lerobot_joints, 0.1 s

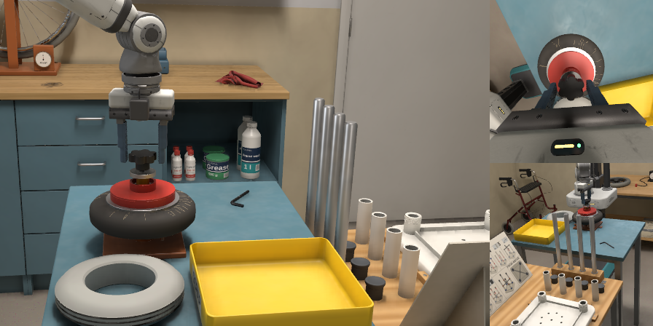R joints -26 26 97 0 58 126, 547 235 175, 0 0 -100, 99 -17 0, 58. Torso joints 489. Base. Camera 511 -932 534, 18 94 -30, 98 -18 4
{"j1.pos": -25.8, "j2.pos": 25.5, "j3.pos": 96.6, "j4.pos": 0.0, "j5.pos": 57.6, "j6.pos": 125.5, "grip.pos": 53, "t1.pos": 488.7, "forward.pos": 0.0, "left.pos": 0.0, "turn_left.pos": 0.0}

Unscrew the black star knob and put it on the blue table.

{"j1.pos": -25.8, "j2.pos": 25.5, "j3.pos": 96.6, "j4.pos": 0.0, "j5.pos": 57.5, "j6.pos": 132.5, "grip.pos": 31, "t1.pos": 488.7, "forward.pos": 0.0, "left.pos": 0.0, "turn_left.pos": 0.0}
